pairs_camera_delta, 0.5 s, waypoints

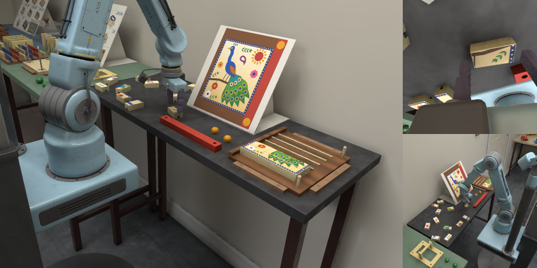R -101 -109 1121, -4 90 44, 47 41 -78, 64. Base. Camera 443, 4 -89 -45

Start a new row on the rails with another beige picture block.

position x=-1 y=+12 z=+5
